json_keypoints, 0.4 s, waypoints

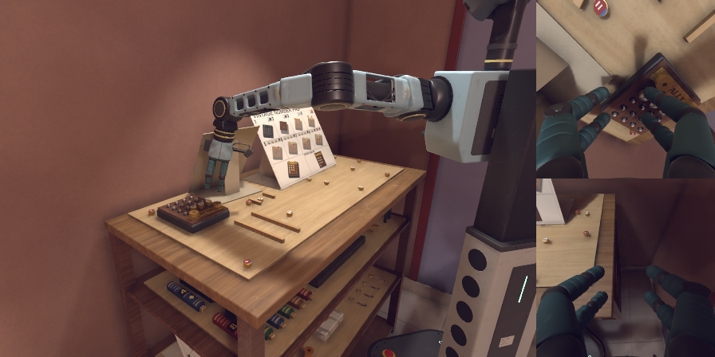R 481 -191 150, 65 46 -61, 58 -82 0, 49, tips 19 -32 131, 19 32 131, -19 32 131, -19 -32 131. L 225 751 100, 5 22 -97, -98 18 -1, 40, tips 19 29 131, 19 -28 131, -19 -28 131, -19 28 131. Base. Camera -672 802 418, 92 -22 -33, -23 -97 0
{"right": {"points": [403.0, -245.9, 222.5, 461.2, -163.1, 149.5, 500.8, -219.0, 149.8], "thumb": [18.6, -32.4, 130.7], "index": [18.6, 32.3, 131.3], "middle": [-18.6, 31.8, 131.1], "ring": [-18.6, -31.5, 130.7]}, "left": {"points": [218.1, 724.4, 216.7, 194.9, 756.7, 99.6, 254.1, 745.6, 100.3], "thumb": [19.0, 28.6, 130.7], "index": [18.6, -27.7, 130.9], "middle": [-18.6, -27.7, 130.9], "ring": [-18.6, 28.0, 130.9]}, "base": [0.0, 0.0, 0.000]}

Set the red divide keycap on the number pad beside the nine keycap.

{"right": {"points": [402.9, -246.3, 222.5, 461.2, -163.7, 149.5, 500.6, -219.3, 149.8], "index": [18.6, 32.4, 131.2], "middle": [-18.6, 31.9, 131.0], "ring": [-18.6, -32.3, 130.7]}, "left": {"points": [251.6, 574.3, 217.8, 240.1, 600.9, 97.4, 295.0, 574.5, 101.8], "thumb": [19.0, 28.9, 130.7], "index": [18.6, -28.1, 130.8], "middle": [-18.6, -28.1, 130.9], "ring": [-18.6, 28.0, 130.8]}, "base": [-0.1, 0.1, 0.000]}
